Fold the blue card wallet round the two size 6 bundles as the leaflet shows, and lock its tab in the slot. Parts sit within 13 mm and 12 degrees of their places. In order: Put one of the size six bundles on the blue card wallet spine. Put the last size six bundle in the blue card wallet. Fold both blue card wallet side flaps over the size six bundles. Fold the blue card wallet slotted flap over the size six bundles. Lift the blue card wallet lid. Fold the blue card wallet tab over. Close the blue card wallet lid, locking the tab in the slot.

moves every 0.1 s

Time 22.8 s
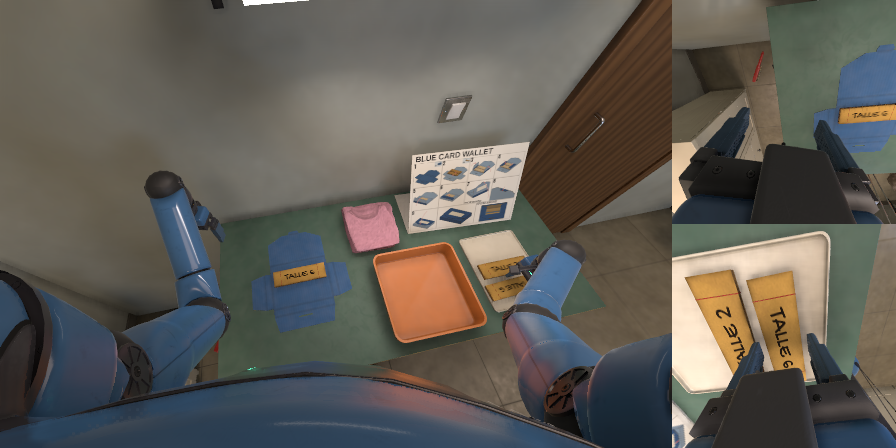C557 R650718326500600499525500403063e594635275 L401678351500600500600500492094e432644282

R499514499
R500509500
R500505500
hold
hold
hold
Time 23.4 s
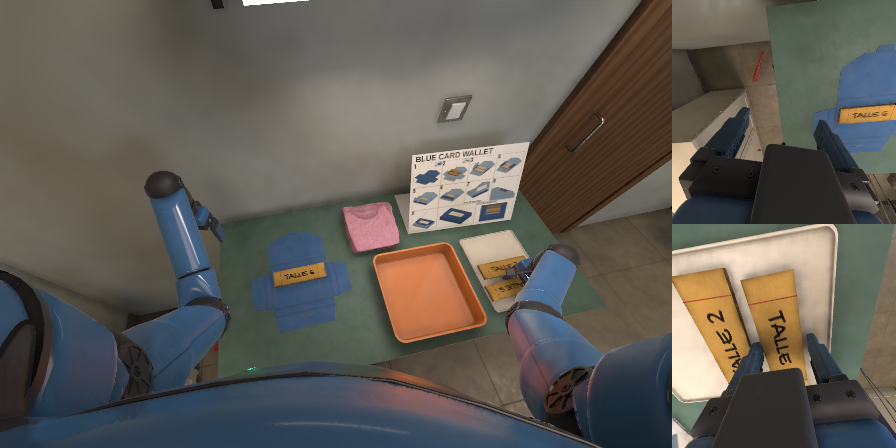C557 R650721326500600500525500403063e595634276 L401678351500600500600500492094e432644282

R500500500501500500486
hold
hold
hold
hold
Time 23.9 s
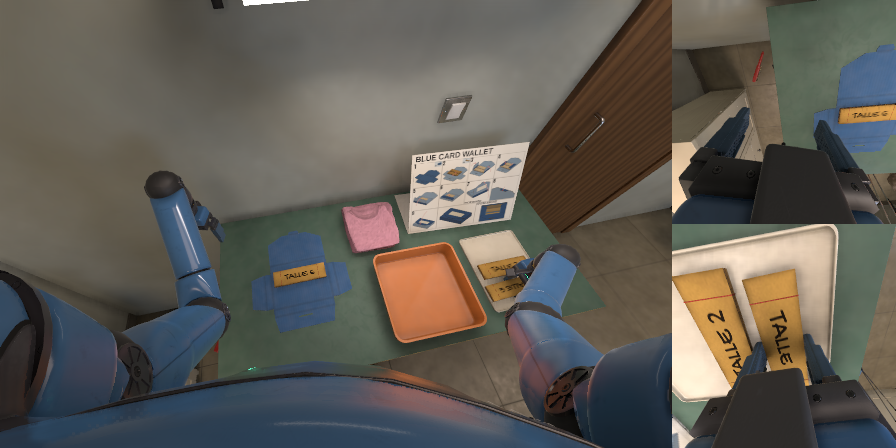C557 R650721326500600500525501403053e595634276 L401678351500600500600500492094e432644282

hold
hold
R500500499500500500495
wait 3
R500487500
R498474500
R488464500
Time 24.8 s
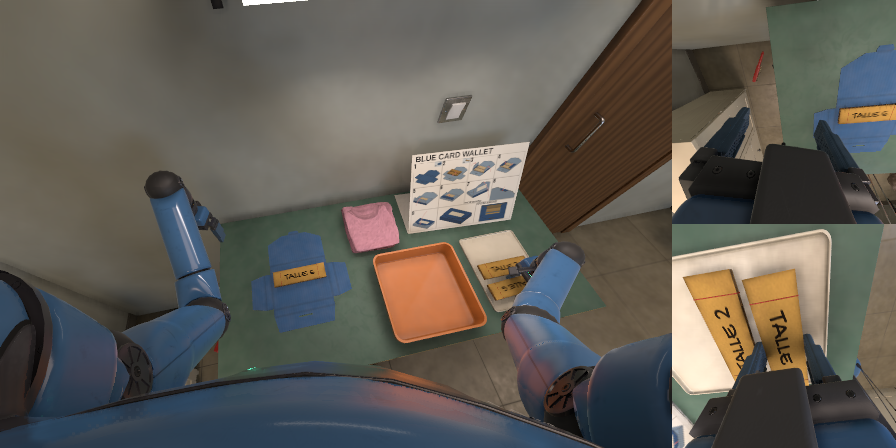C557 R650716325500600501525501403053e592636273 L401678351500600500600500492094e432644282

R476461499
R463468499
R452479498
R446489499
R445496499
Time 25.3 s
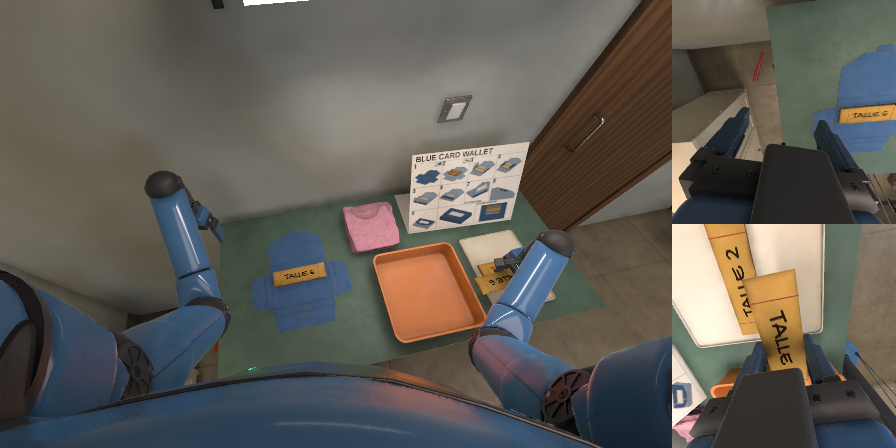C557 R629701325500600501525501403053e577645265 L401678351500600500600500492094e432644282

R445499499
R444500498
R444500498
R444500498
R444500499500501501500
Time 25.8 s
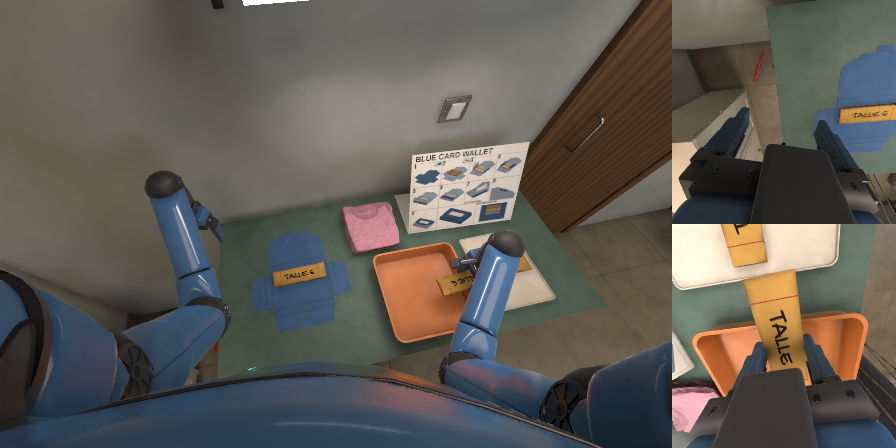C557 R599701325500600501524500403053e562650254 L401678351500600500600500492094e432644282

R444501499
R445501499
R445500498
R444500498
R444500499
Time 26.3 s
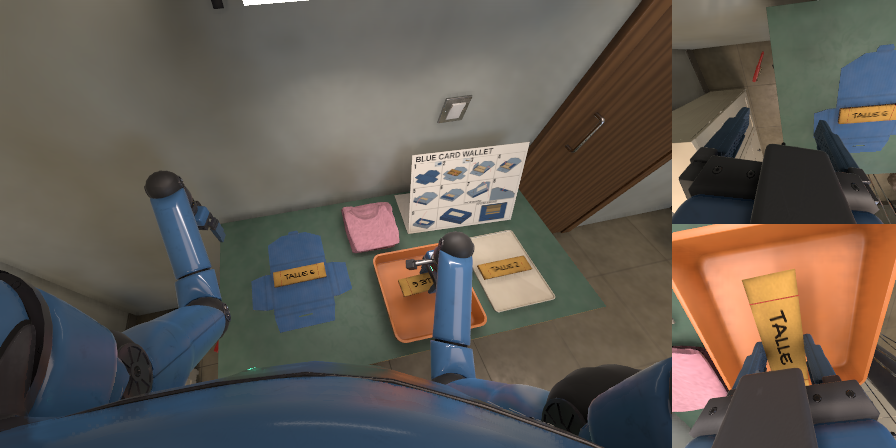C557 R569701324500600500524500403053e555652245 L401678351500600500600500492094e432644282

R444500499
R444500499500501501500
R444500499
R444500499
R444500499
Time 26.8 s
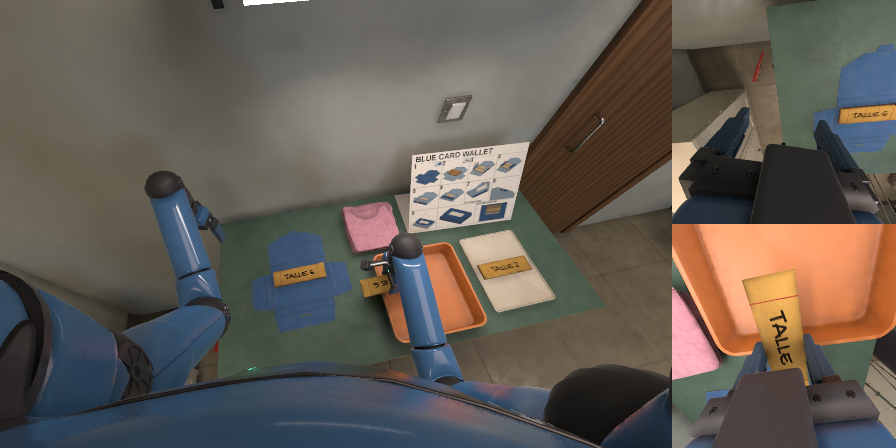C557 R539701323500600501523500403053e553652245 L401678351500600500600500492094e432644282

R444500499
R444499499
R444499499
R444500499
R444500498499501501500
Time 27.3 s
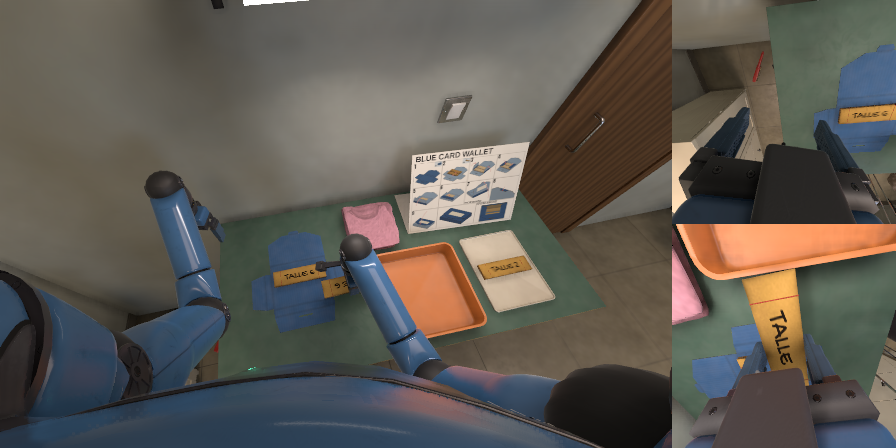C557 R509701323500600501523500403053e547651253 L401678351500600500600500492094e432644282

R444500498
R444501499
R446507499
R449513499
R459516499
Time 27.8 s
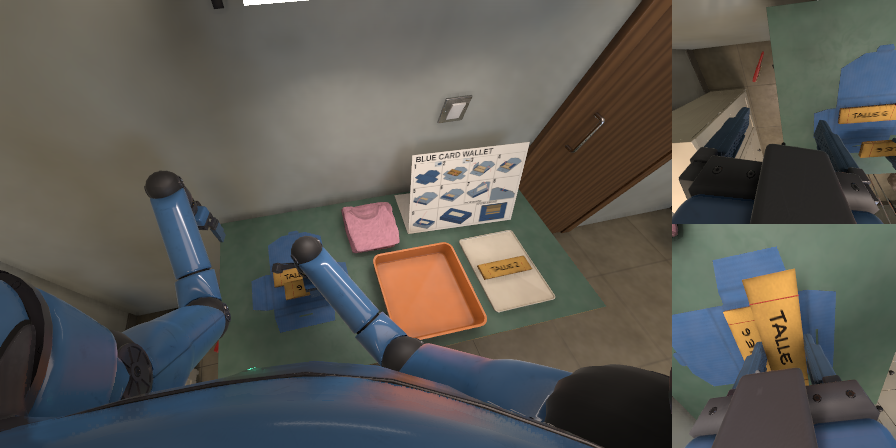C557 R480705322500600499522499402053e533646263 L401678351500600500600500492094e432644282

R472515499
R486509499
R495503500
hold
hold
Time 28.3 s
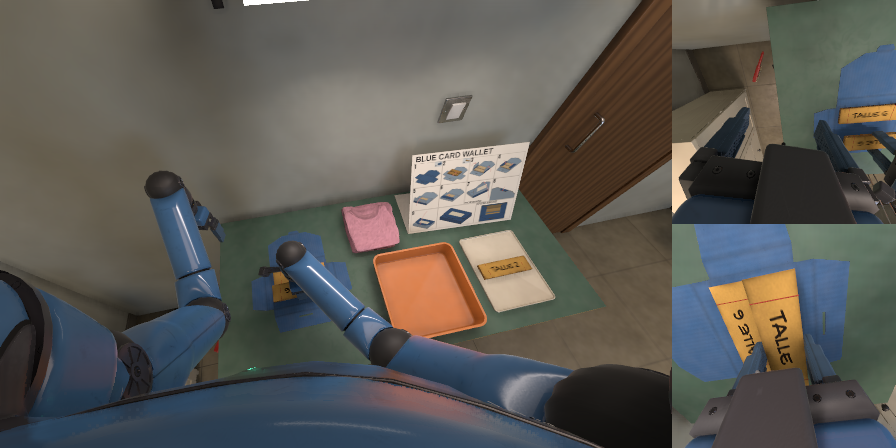C557 R472709322500600500522500402053e529644266 L401678351500600500600500492094e432644282

R500507500501501500500
R499515499
R499519498
R498520499
R499518500
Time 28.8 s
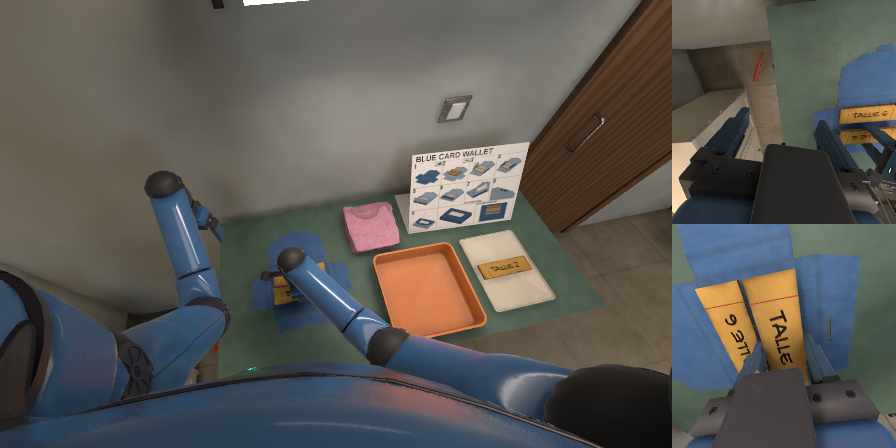C557 R472717322500600500521500402053e528644266 L402678351500600500600500492094e432644282

R500513500
R500508500
R500505500
hold
hold
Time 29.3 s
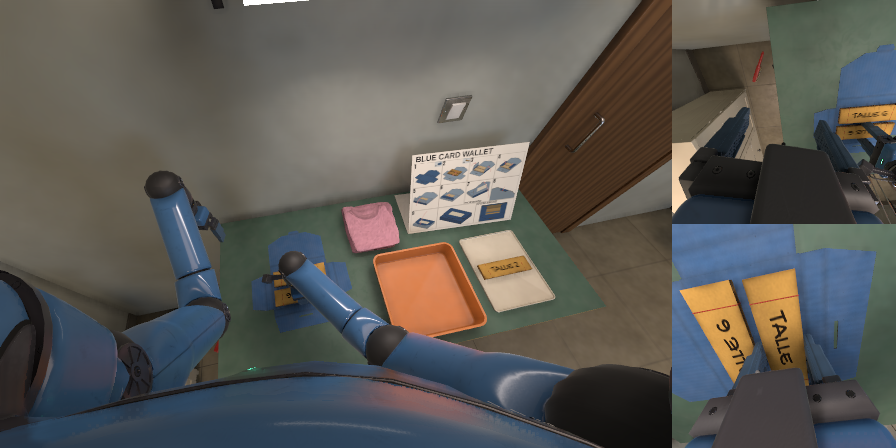C557 R472722322500600501521501402053e527643267 L401678351500600500600500492094e432644282

R500500499500500500510
R500500499500500499505
hold
hold
hold
hold
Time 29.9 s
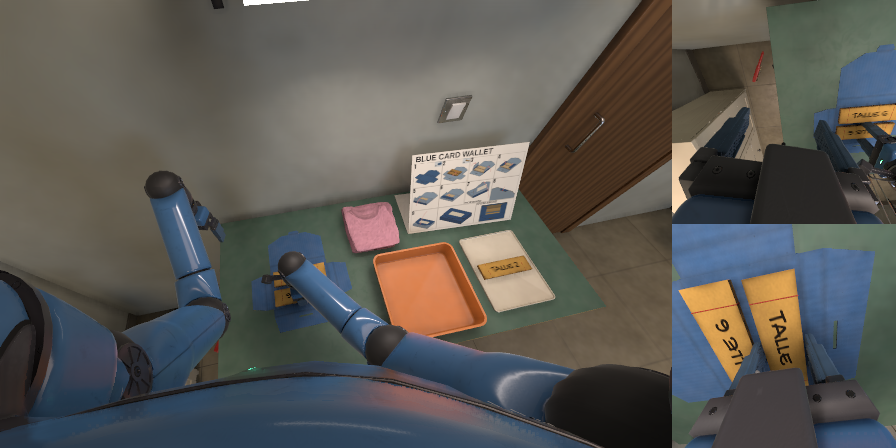C557 R472722322500600501521500402058e527643267 L401678351500600500600500492094e432644282

hold
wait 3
R500499500
R500495500
R501489500
R501481500
